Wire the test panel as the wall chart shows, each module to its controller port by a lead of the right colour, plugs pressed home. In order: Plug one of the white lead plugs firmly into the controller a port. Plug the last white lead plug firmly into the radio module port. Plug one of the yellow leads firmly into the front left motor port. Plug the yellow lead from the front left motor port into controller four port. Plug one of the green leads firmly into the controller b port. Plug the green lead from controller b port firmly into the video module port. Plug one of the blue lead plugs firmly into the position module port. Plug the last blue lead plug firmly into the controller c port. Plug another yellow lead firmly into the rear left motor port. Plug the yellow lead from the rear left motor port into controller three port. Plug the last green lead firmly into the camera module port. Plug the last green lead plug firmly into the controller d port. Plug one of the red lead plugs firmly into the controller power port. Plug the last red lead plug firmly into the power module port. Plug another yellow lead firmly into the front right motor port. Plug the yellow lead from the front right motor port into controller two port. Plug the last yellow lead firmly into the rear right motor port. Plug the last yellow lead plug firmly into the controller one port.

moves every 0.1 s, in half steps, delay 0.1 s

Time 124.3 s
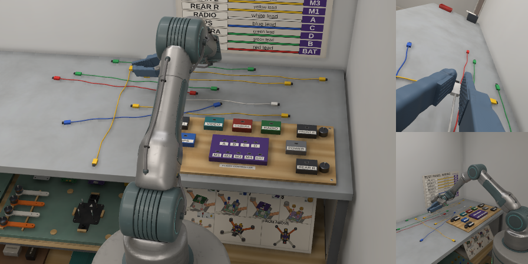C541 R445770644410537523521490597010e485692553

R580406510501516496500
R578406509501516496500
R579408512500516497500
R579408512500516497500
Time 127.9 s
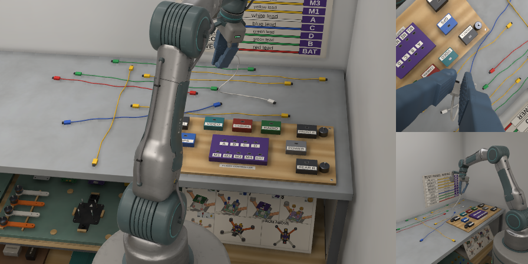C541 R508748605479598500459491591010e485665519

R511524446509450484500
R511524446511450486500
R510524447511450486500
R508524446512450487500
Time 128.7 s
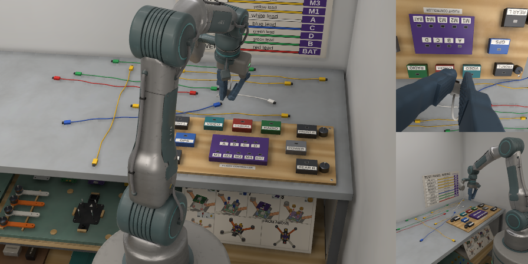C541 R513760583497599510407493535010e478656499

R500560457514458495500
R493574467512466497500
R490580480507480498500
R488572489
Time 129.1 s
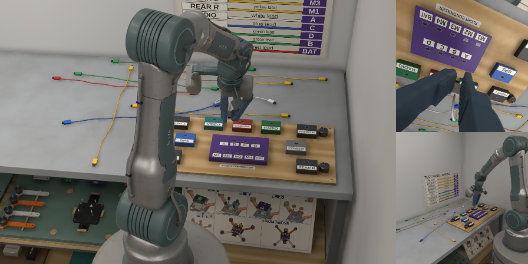C541 R513774574495598519400494504010e478655495

R488558496500498500500
R491542498
R495522496
hold
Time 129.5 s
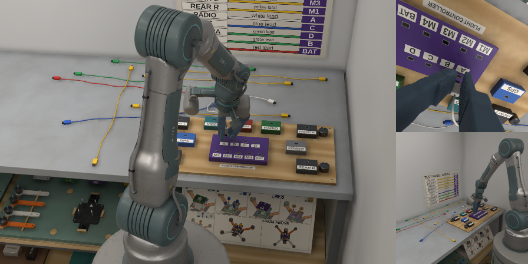C541 R511787573494598519400494501010e481657501

hold
R498498499
hold
hold
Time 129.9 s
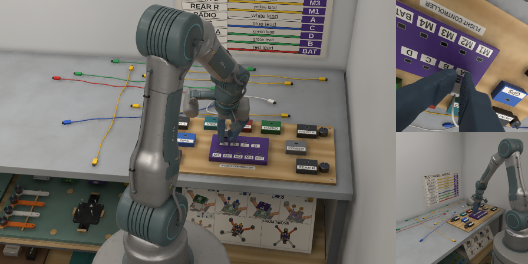C541 R511788573494598520400494501010e482657502

R497502500
R494508501
R494510501
R496506499
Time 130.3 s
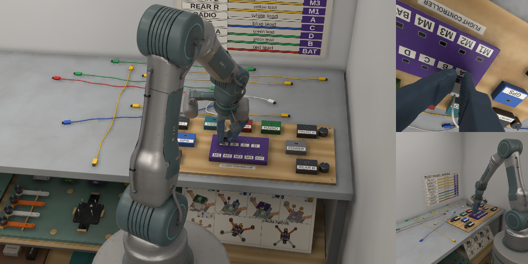C541 R510789573494598519400494501010e482658503

R497506498
R497506498498500499500
hold
R497502498
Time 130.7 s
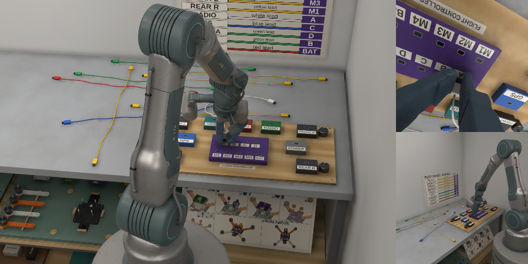C541 R510791574495598519400495501010e482658504

hold
R500502497499500502500
R500502497496500502500
R500502497493500502500
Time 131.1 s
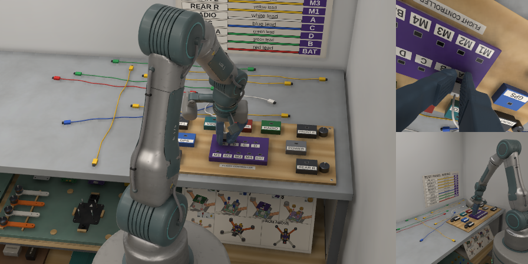C541 R510791574495598519400494501010e482658504

R500502497494500501500
hold
hold
R500504497500494500500
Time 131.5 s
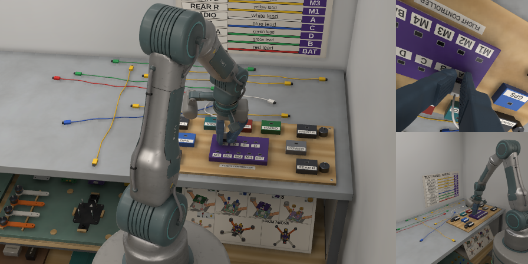C541 R510791574494599516400494501010e483659505

R497504498500492500500
R497506498499504502500
R496506499497516500500
R497506498497508500500
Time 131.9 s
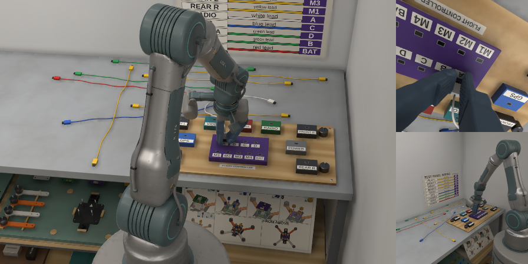C541 R510791574494599516400494502010e483659505

R500506497500494500500
R500502497
R500498497500498500511
hold
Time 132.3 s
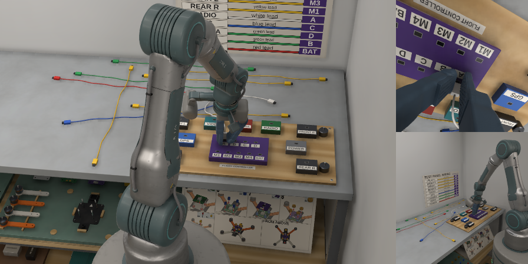C541 R510791574494599516400494501010e483659505

hold
hold
hold
hold
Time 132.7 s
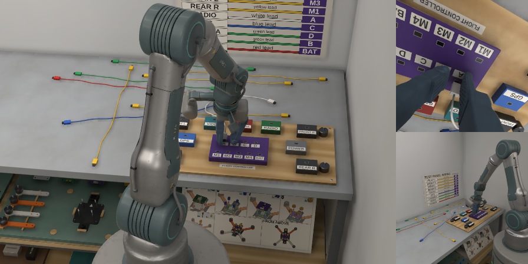C541 R510791574494599516400494501021e483659505

hold
R498496499
R496496499498500499500
R494494501487502500500
R496494499475506503500
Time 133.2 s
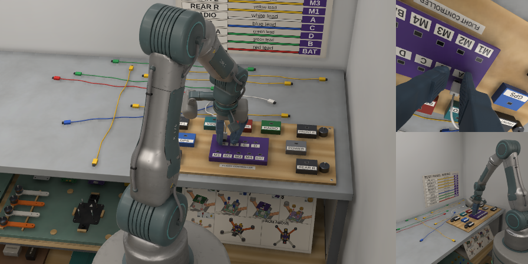C541 R510791574494599515400494501021e483659505

R497492500468508503500
R498492499467506500500
R500492500467506500500
R500494500469506501500
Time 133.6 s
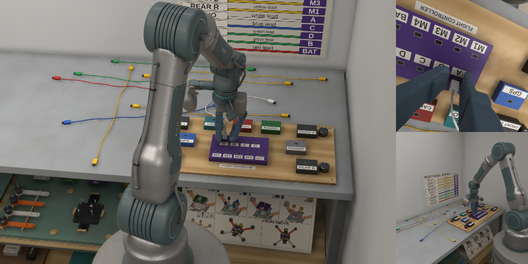C541 R509790574493600494400494507021e484662513

R500496500482504501500
R501496498494502501500
R501496496
hold
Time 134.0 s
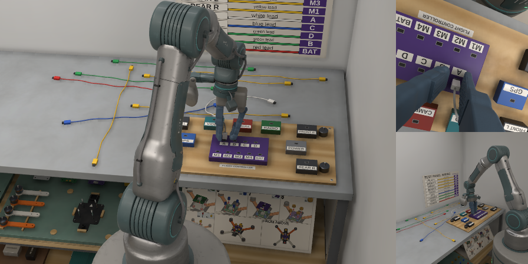C541 R510789574492598480401494511021e486665520

hold
R498498499500500500479
hold
hold
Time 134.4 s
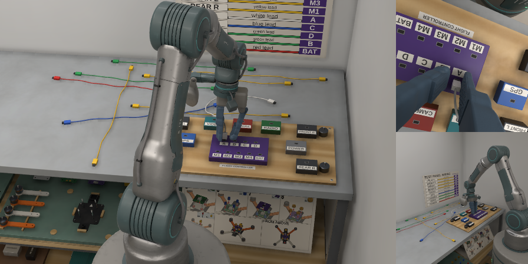C541 R510789574492598480401494511014e486665520

hold
hold
hold
R500498497517500498500
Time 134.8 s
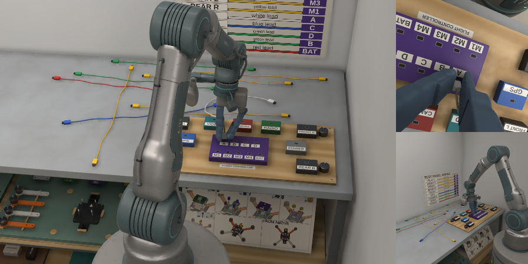C541 R510789574492598480401494511011e486665520

R499500494531500496500
R499502492536500495500
R498502493528500496500
R498504493
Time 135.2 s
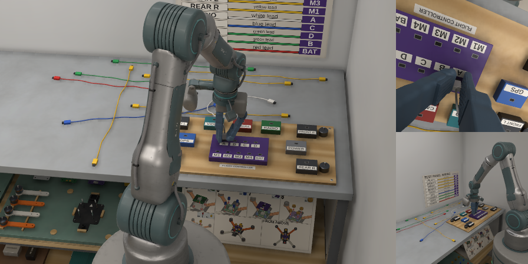C541 R510790574494600501401494510011e484661511

R498506496500500500500
R496512495494500501500
R496518495493500502500
R496520492
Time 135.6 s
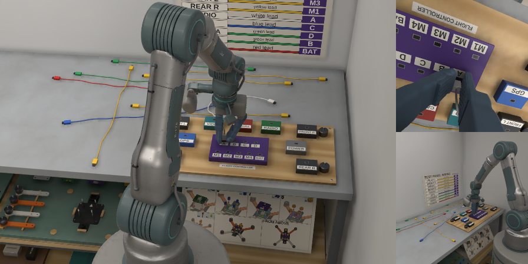C541 R510790574495600503401495510011e483660510

R496522492496500502500
hold
hold
hold
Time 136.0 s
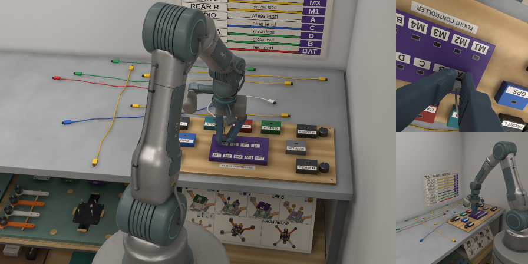C541 R510791574495600503401494510011e484661511

R496510495499500502500
R500500497500500500510
R498498499500500500508
hold
R500496497
hold
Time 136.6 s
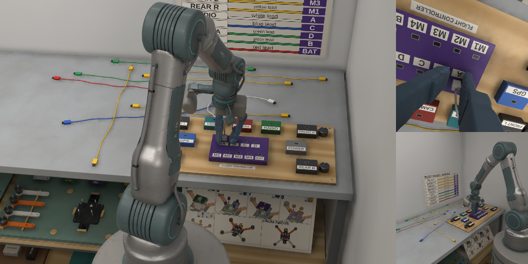C541 R510791574495600503401494510020e484661510

R500494497
R497490498
R497472498
R498450499
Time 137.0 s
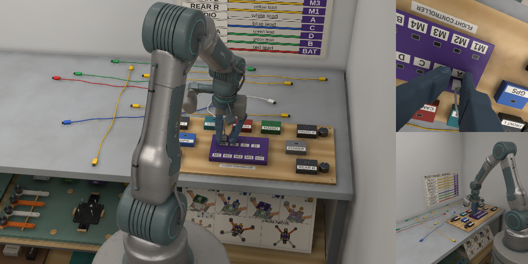C541 R509790574495600503401494510019e483660510

R502424501500494500500
R508408509500484500503
R521406528496474499500
R535416547488464499505
